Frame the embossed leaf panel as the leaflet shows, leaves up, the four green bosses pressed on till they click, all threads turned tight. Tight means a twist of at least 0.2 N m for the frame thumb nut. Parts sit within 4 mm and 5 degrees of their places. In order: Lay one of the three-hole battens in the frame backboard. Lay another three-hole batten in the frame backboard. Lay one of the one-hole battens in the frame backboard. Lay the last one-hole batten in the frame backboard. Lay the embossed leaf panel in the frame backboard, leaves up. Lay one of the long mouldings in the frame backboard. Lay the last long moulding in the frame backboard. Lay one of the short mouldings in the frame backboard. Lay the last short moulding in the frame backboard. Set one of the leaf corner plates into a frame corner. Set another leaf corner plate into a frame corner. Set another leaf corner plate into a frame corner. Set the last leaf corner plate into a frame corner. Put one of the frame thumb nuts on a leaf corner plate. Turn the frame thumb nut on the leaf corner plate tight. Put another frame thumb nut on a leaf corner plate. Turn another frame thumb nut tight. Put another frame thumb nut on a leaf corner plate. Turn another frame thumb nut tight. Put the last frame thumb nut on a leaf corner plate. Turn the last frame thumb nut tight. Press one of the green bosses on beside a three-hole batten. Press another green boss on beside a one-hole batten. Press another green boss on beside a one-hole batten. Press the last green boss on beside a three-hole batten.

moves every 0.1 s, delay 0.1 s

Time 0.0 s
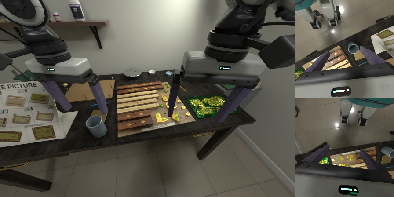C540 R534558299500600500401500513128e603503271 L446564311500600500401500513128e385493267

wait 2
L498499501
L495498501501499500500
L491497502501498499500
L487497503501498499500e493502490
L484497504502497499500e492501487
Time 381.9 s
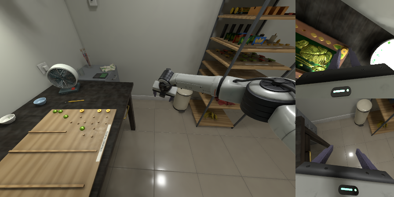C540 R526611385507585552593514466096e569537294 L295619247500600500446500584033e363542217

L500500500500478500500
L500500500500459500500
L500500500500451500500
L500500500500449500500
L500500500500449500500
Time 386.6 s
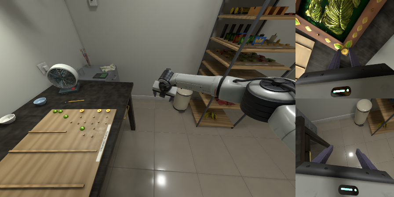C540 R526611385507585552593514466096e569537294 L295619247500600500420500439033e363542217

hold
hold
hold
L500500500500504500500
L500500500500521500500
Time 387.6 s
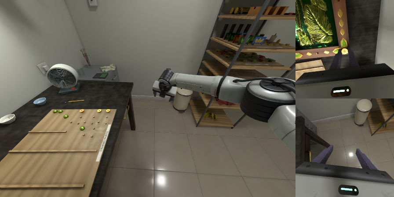C540 R526611385507585552593514466096e569537294 L295619247500600500401500513024e363542217

L499500499500549500500
L499500500500547500500
L500500501500529501500
L500500501500510501500
hold
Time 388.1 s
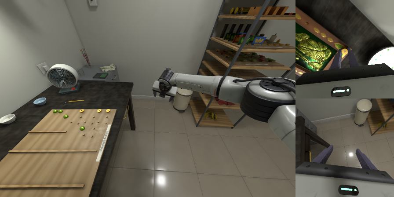C540 R526611385507585552593514466096e569537294 L295619247500600500434500575024e363542217

hold
L499500500500500500508
hold
hold
hold
hold
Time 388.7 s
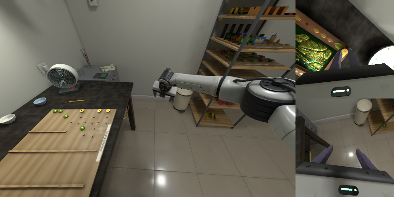C540 R526611385507585552593514466096e569537294 L295619247500600500434500575032e363542217

hold
L500500500500496500500
L500500500500478500500
L500500500500459500500
L500500500500451500500
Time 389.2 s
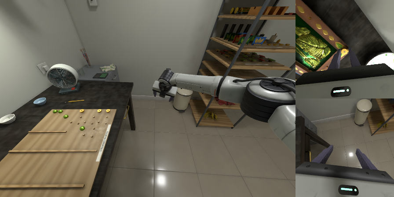C540 R526611385507585552593514466096e569537294 L295619247500600500418500558032e363542217

L500500500500449500500
L500500500500449500500
L501500500500449500500
L501500500500449500500
L500500500500453500500
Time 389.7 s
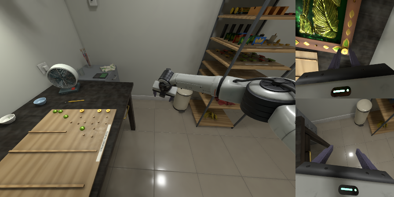C540 R526611385507585552593514466096e569537294 L295619247500600500411500455032e363542217

L500500500501471500500
hold
L500500500500499500500
L500500500500500499468
hold
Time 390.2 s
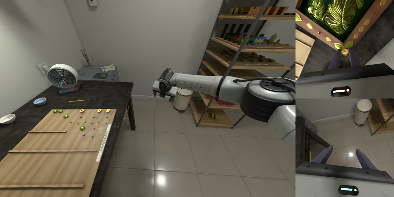C540 R526611385507585552593514466096e569537294 L295619247500600500425500434032e363542217

hold
hold
L500500500500504501500
L500500500500521501500
L500500500500539500500
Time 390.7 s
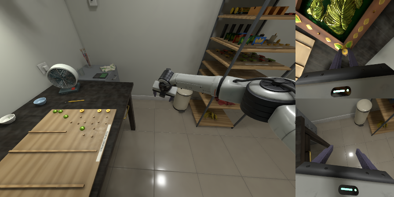C540 R526611385507585552593514466096e569537294 L295619247500600500417500445025e363542216

L500500501500548500500
L500500500499550500500
L500500500499550500500
L500500500500549500500
L499500500500549500500
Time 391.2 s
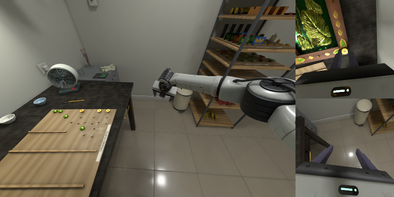C540 R526611385507585552593514466096e569537294 L295619247500600500403500524025e363542217

L499500500500546500500
L499500500500529501500
hold
L499500500500502500500
hold
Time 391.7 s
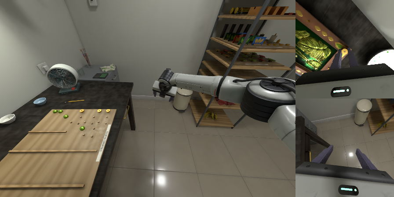C540 R526611385507585552593514466096e569537294 L295619247500600500429500570024e363542217

hold
L499500501500500500510
hold
hold
hold
hold
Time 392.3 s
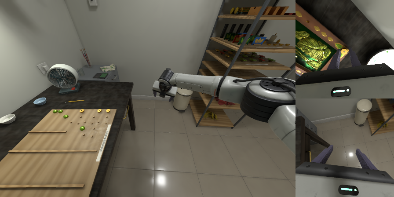C540 R526611385507585552593514466096e569537294 L295619247500600500429500571034e363542218

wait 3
L501500499
hold
L500500499
hold
hold
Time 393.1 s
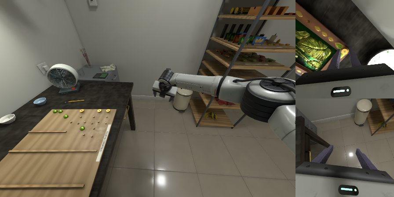C540 R526611385507585552593514466096e569537294 L295619247500600500429500570034e363542217

L504489504500499500504
L510479510500497500500
L523482522500490500500
L535491535500482500500
L542498541500476500500
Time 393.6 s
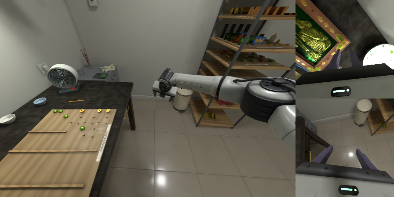C540 R526611385507585552593514466096e569537294 L305612257499600500419500559038e365539212

L544500543501473500500e501501496
L545501543501470499500e499503503
L545501544500468498500e497502511
L545501544500466498500e496501515
L544501544501465499500e495500519
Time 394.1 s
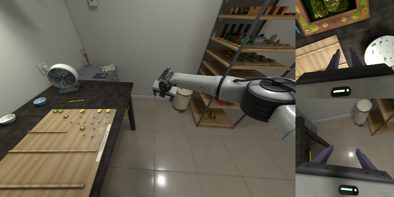C540 R526611385507585552593514466096e569537294 L327612278499600500401499511038e364540212

L543500543501465499500e495500522
L543500542500464499500e495500527
L542500541500464499500
L541501540501464499500
L540501540501464499500
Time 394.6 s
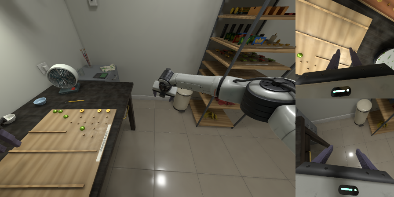C540 R526611385507585552593514466096e569537294 L353612304499600500420500440038e362539229

L540500540500464499500
L541500540500464500500
L541500540501464500500
L542500541501464500500
L543500543501464499500
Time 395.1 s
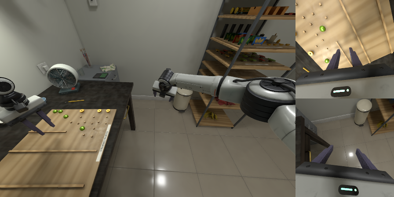C540 R526611385507585552593514466096e569537294 L376612326499600500477499403038e364538253

L543500544501465499500
L543500543500467500500e520497549
L544501543500468500500e524496548
L544500543501470500500e529498546
L542500542501474500500e531500543
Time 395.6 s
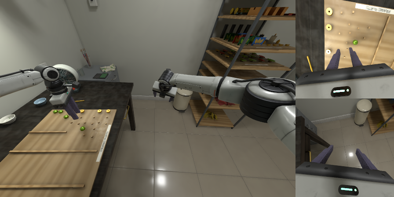C540 R526612385507585552593514466096e569537294 L400613351500600499539499408038e377537280

L540500540501477500500e534500539
L534501533501483500500e531501531
L525501525501490500500e524501522
L512500514
hold
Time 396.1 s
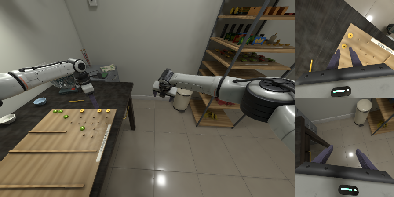C540 R526612385507585552593514466096e569537294 L416613366500600499562499422038e392537296

L500500500501500500500
hold
hold
hold
L500512500500496500500
L500523500500493500500
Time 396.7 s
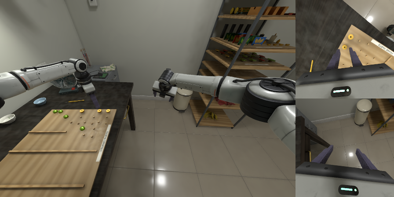C540 R526612385507585552593514466096e569537294 L416613367500600500563500422038e392538296

L500526501500494500500
L500522501500496500500
L500518500
L500515500501499500500
L500508500
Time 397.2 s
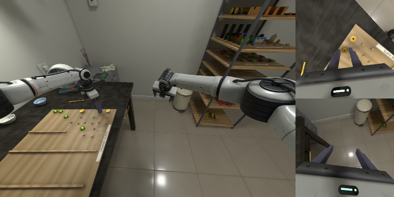C540 R526612385507585552593514466096e569537294 L416625367500600500569500428038e394543297

L500502500500500500500
hold
L501500500500500500462
L500500500
hold
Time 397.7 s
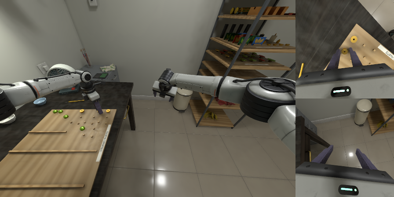C540 R526612385507585552593514466096e569537294 L417627367500600500569500428038e394544297

hold
hold
hold
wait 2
L500492500
L500482499
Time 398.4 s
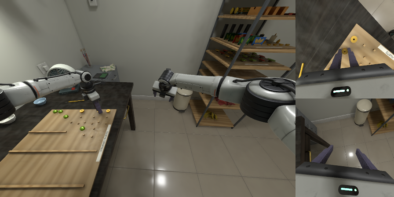C540 R526612385507585552593514466096e569537294 L416627367500600500569500428025e394544297

L498471497500502500500e493485496
L494466493500506500500e490484493
L488473485499519500500e482489486
L482485477499531500500e478492479
L480495476499536500500
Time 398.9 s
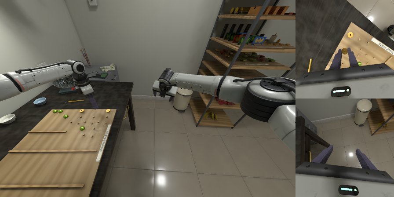C540 R526611385507585552593514466096e569537294 L412613362500600501553501415025e385537290

L481499477499537500500
L482501478499537500500
L483501479500537500500
L484500480500537500500
L485500481499537500500
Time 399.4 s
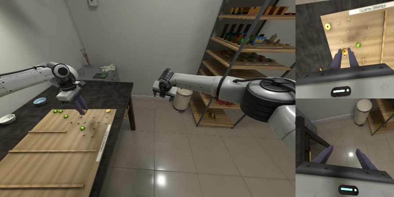C540 R526611385507585552593514466096e569537294 L403612350500600501491501400025e376537280

L485500482499537500500
L486500482500537500500e489498483
L486501482500537500500e489498482
L486501483499536500500e490500483
L486500483499536500500e492501483
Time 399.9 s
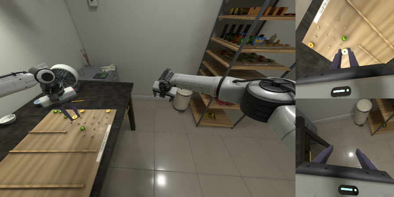C540 R526612385507585552593514466096e569537294 L395613340500600501428501431025e370538269

L487499483500537500500e492501482
L486500483500537501500e493501481
L486500484500537501500e493501482
L486500484499537500500e494500482
L486500483499537500500
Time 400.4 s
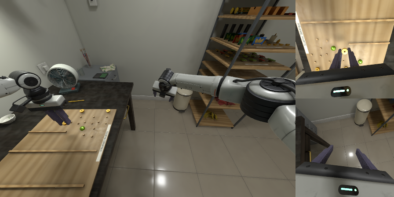C540 R526611385507585552593514466096e569537294 L387612331500600500400500495025e365538259

L486500483500537500500
L486500483500537500500
L486500483500537500500
L486501482500537500500
L486501482500537500500
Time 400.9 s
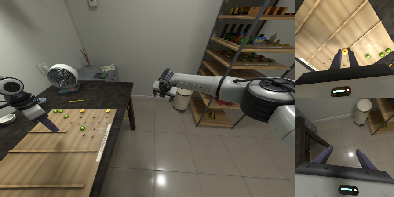C540 R526611385507585552593514466096e569537294 L379612320500600500426500567025e362538246

L485500482500537501500
Re500500501 L485500482500537501500e498504479
L484500481499537500500e500504479
L484500480499537500500e501503478
L483500478500537500500
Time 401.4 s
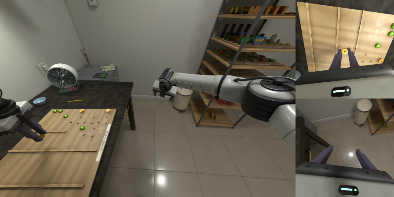C540 R526611385507585552593514466096e569536294 L370612310500600500488500599025e361538234

L482501477500537500500
L480501475500536500500
L479500475500530500500
L481500477500522500500
L489500486499512500500
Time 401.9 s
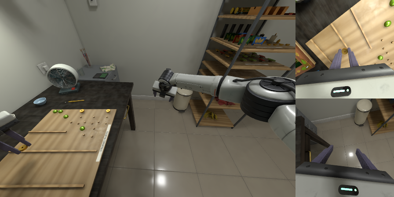C540 R526611385507585552593514466096e569536294 L359613296500600501549499587025e363539220

L496500495
hold
hold
B498500501
L500500501500501500500 B491500505
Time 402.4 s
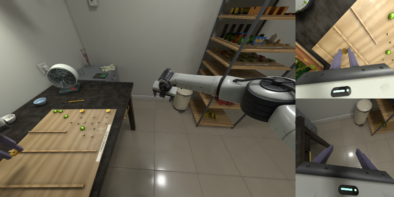C540 R526611385507585552593514466096e569536294 L357613294500600500555500583025e363539219

B477500512
L500499499501500500500 B462499521
L499499497 B451499527
R499498499 B447499529
R499500500 B449499528
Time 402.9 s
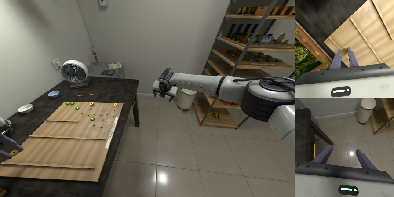C540 R526612385507585552593514466096e569536294 L357613294500600500556500583025e363539219

B456499524
B468499518
R502501501 L501500502 B484499509
hold
hold
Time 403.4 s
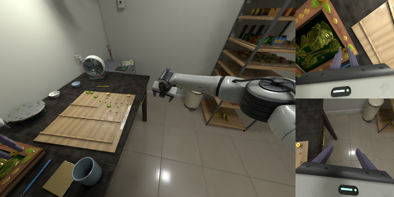C540 R526611385507585552593514466096e569536295 L357613294500600501556499583025e363539220

L500500500
hold
hold
hold
L495499494500490500500
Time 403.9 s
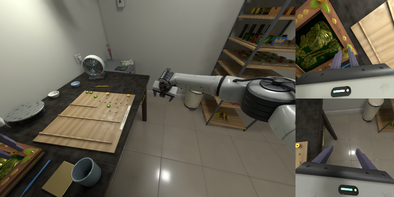C540 R526611385507585552593514466096e569536294 L357613294500600500556500583025e363539219

L490499487500480500500
L486498483500472500500
L485498482500466500500
L485498482500464500500e505503484
L486498483500464500500e504504487
